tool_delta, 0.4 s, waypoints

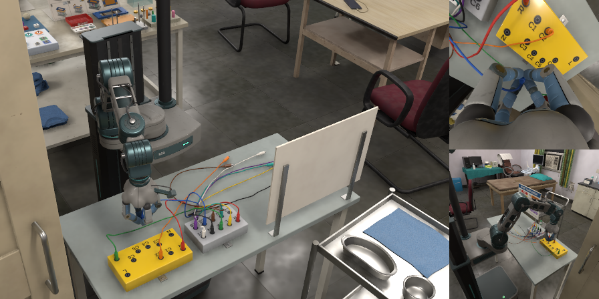R -196 1156 1184, -1 100 5, -87 2 -50, 5, tips 0 -14 156, 11 0 155, 0 11 156, -14 0 156. Base. Camera 1289, 3 60 80, 100 -5 0

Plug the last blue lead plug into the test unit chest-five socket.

R537533542503501500495t500522486i472498479m499469477r531498478 B500500500
